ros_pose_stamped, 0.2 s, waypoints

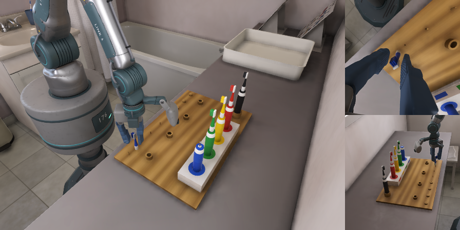R 407 -150 64, -1 0 -100, 95 30 0, 29. Camera 666 -603 616, -21 73 -65, 96 28 0
pose: {position: {x: 0.4067, y: -0.1496, z: 0.0643}, orientation: {x: -0.590, y: -0.807, z: 0.000, w: 0.003}}
gripper: {position: 0.0292}

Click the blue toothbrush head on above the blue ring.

pose: {position: {x: 0.4064, y: -0.1497, z: 0.0423}, orientation: {x: -0.590, y: -0.807, z: 0.000, w: 0.002}}
